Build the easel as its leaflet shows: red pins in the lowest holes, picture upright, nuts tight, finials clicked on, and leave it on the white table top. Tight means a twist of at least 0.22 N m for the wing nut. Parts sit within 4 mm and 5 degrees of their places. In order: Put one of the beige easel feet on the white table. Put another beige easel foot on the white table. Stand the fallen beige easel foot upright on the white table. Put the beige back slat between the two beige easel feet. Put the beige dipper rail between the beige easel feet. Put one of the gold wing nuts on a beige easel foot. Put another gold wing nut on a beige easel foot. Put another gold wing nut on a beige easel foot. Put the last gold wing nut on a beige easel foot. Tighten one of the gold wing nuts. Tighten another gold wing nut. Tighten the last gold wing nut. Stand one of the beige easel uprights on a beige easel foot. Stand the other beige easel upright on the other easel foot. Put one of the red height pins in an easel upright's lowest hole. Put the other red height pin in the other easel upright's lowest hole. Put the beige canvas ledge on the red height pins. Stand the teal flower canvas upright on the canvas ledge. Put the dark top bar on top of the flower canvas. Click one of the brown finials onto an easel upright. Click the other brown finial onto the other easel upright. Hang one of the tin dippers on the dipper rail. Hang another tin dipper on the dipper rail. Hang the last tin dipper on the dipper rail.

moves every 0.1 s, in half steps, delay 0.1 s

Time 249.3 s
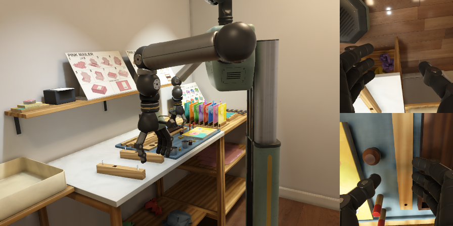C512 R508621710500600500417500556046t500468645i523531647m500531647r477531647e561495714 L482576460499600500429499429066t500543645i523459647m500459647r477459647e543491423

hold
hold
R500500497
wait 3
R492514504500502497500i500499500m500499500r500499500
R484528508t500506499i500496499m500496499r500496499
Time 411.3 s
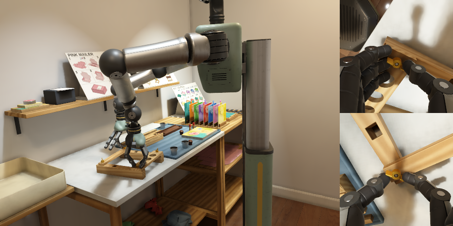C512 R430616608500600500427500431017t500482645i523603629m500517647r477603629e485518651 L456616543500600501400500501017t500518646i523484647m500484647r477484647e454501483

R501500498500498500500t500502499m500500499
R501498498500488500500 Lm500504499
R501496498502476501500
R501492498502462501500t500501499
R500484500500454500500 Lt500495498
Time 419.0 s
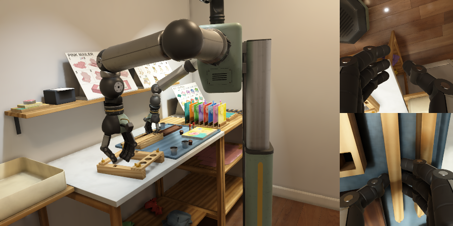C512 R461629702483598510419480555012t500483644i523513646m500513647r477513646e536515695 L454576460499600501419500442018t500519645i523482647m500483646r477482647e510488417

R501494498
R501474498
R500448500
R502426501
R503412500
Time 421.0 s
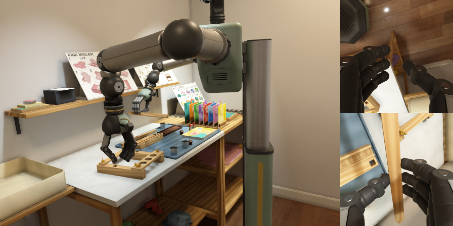C512 R448576641462577449449436442012t500483644i523514646m500513647r477513646e546502700 L454576460499600501419500442018t500519645i523482647m500483646r477482647e510488417

R480462404495446546500e474508495
R482462405497452550500
R480462407496456555500
R482464405495458556500
R480464407495460556500 L503498500
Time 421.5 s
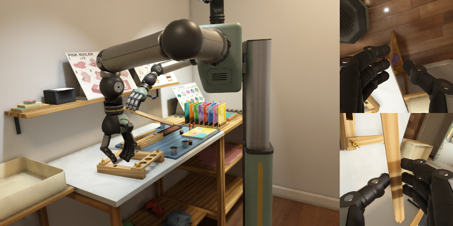C512 R442566614458555428513425436012t500483644i523513646m500513647r477513646e540506698 L454576460499600501419500442018t500519645i523482647m500483646r477482647e510488417

R479462406495462559500
R479462406497464560500
R479462406497470563500e450528477
R479464406497476566500e448530473
R480464404495478569500
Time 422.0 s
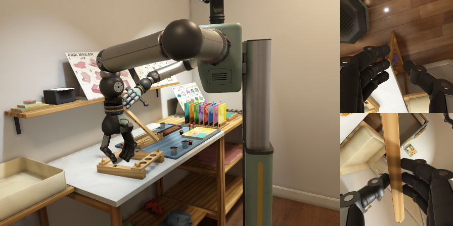C512 R436555588459528413570449450012t500483644i523513646m500513647r477513646e528514693 L454576460499600501419500442018t500519645i523482647m500483646r477482647e510488417

R480464404495480569500
R478470407496484565500
R480482411495486559500
R481508425496488545500
R485534443498494529500
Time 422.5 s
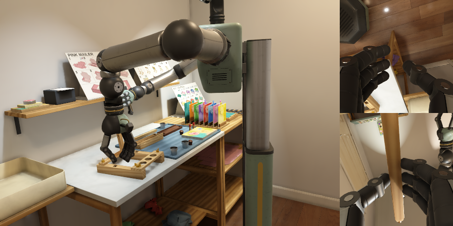C512 R430550563465502406594494465012t500483644i523514646m500513647r477513646e513526680 L454576460499600501419500442018t500519645i523482647m500483646r477482647e510488416

R491536466
R497528485
R501514498500500500500
hold
hold
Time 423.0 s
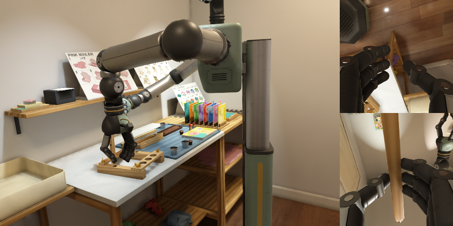C512 R428556558466499406594500466012t500483644i523514646m500513647r477513646e510531675 L454576460499600501419500442018t500519645i523482647m500483646r477482647e511489416

R502498501
hold
R503502502500494500500
R505506504503488500500
R502508504503488500500
R503508502
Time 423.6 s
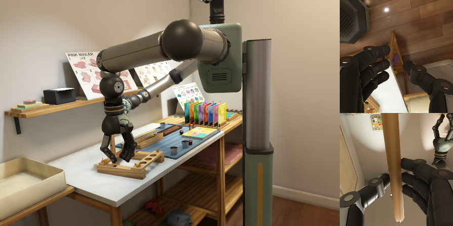C512 R428557558470500405595500470012t500483644i523514646m500513647r477513646e508530674 L454576460499600501419500442018t500519645i523482647m500483646r477482647e511489416

R503510502500496500500
R504510501500496500500
R503510502502496501500
R503510502
R503510502
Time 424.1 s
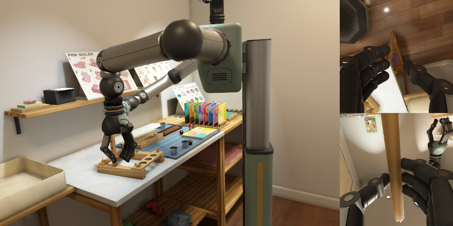C512 R428561558475501403597500475012t500483644i523514646m500513647r477513646e507531672 L454576460499600501419500442018t500519645i523482647m500483646r477482647e511489416

R503510502e494500495
R502510501
R502508501
R503510502
R503510502
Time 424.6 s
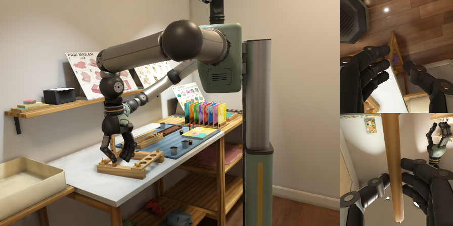C512 R428564558475501403597500475012t500483644i523514646m500513647r477513646e506531672 L454576460499600501419500442018t500519645i523482647m500483646r477482647e511489416

R503510500
R503510500
R503508502
R503508502
R503508502
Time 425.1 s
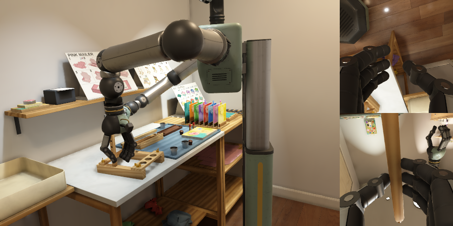C512 R428567558475501403597500475012t500483644i523514646m500513647r477513646e506533671 L454576460499600501419500442018t500519645i523482647m500483646r477482647e511489416

R503510502
R502508501
R502504501
hold
hold
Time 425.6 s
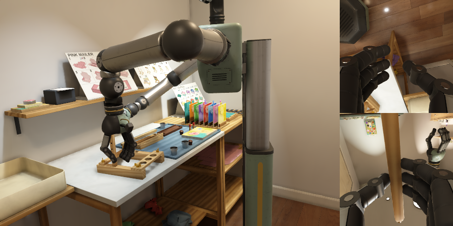C512 R428569558475501403597500475012t500483644i523514646m500513647r477513646e506534670 L454576460499600501419500442018t500519645i523482647m500483646r477482647e511489416

hold
hold
R502498504
R504498505
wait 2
Rt500521490m500488496r500490497
Rt500510496i500495498m500494498r500495498
Rt500499500i500500501m500499500r500499500
